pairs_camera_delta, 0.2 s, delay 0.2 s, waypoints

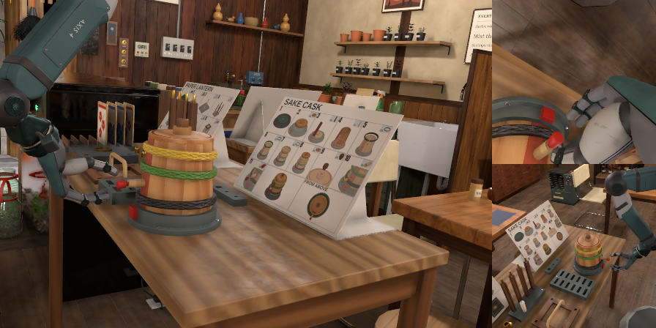R -271 38 861, 78 16 61, -46 81 37, 42, tips 15 19 124, 21 75 126, 4 76 125. Base. Camera 323, 9 -98 -20

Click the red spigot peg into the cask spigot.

position x=-2 y=-1 z=-1 rotation rx=-5.4 ry=-1.4 rz=+4.3 thumb thumb_x=+0 thumb_y=+0 thumb_z=+0 index index_x=+0 index_y=+1 index_z=+0 middle middle_x=+0 middle_y=+0 middle_z=+0 | base forward=+0 left=+0 turn_left=+0.0
